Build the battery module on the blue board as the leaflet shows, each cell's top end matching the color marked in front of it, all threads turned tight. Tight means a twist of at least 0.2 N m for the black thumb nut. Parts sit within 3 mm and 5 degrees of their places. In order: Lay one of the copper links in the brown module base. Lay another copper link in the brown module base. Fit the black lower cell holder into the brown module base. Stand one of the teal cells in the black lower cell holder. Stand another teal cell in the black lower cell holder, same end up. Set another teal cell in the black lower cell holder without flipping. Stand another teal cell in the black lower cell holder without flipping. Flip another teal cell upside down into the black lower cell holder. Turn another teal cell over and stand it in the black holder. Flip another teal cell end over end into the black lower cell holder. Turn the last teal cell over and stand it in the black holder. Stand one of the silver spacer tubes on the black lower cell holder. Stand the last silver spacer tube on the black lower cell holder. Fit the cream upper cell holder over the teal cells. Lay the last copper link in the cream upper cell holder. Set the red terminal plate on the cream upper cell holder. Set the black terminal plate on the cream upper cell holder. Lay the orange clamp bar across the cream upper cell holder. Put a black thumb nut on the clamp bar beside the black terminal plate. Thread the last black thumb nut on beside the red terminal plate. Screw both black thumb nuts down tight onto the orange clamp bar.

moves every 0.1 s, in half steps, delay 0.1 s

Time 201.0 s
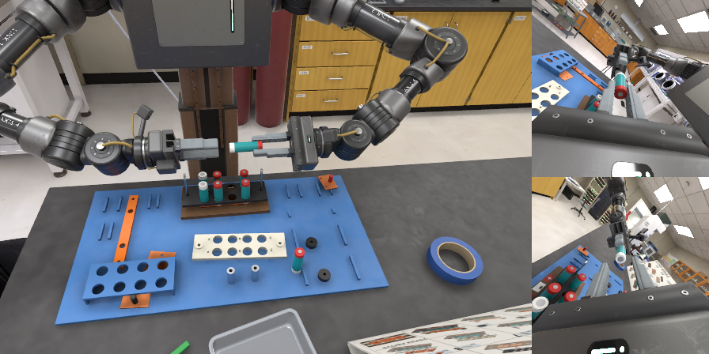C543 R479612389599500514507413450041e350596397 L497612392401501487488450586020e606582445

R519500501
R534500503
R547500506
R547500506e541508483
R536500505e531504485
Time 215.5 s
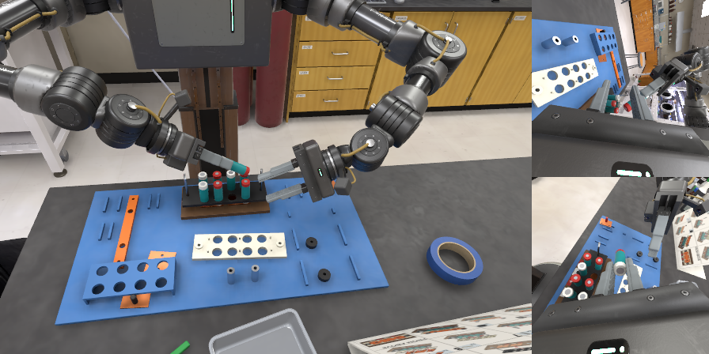C543 R485619385573567515554458427020e376556379 L502624366413547484451421536036e595575428

R501514533480490574500 L492552446518490429500
R501514533480490574500 L494552446520490428500
R499522529481492569500 L494550446520490428500
R499540527484492562500 L494548448518490429500e333434408
R500562523486494549500 L495546450519492431500
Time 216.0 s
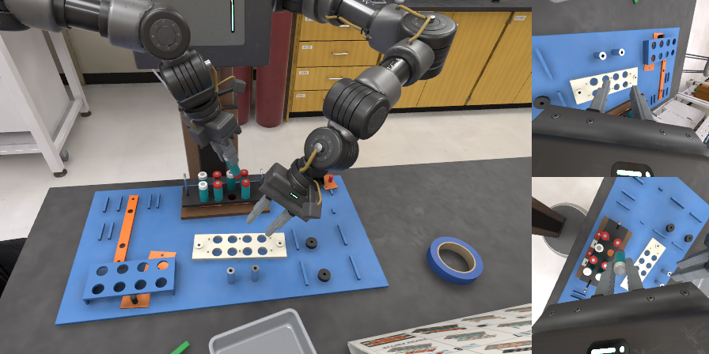C543 R485623392521598505576487437020e417533382 L501637353456589490411458521036e565558404

R500580516490496532500 L496540453516492436500
R501580510494498518500 L494532462513494447500
R499560504e533534506 L495520474509496463500
R501534502 L496510486505496480500
L499504496502498491500
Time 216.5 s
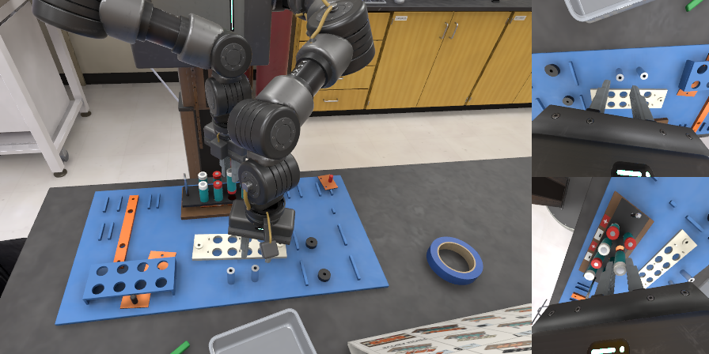C543 R485640394500600500579500439020e433541386 L500645343498600500401498513036e528556396

R503502503
hold
hold
hold
hold
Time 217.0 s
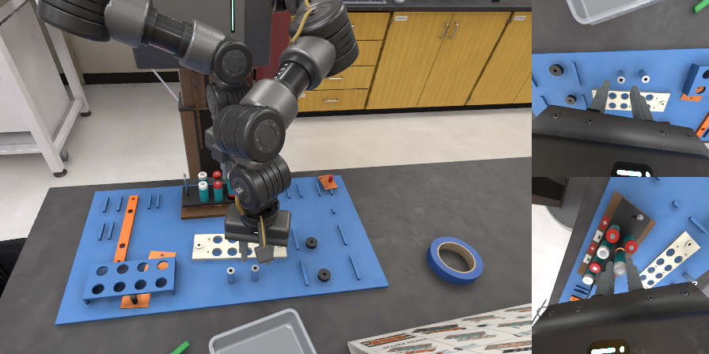C543 R485641395500600500580500439020e433541386 L500645343500600500401500513036e526556396

L498502501
R500498500
hold
hold
R498504501 L498508501
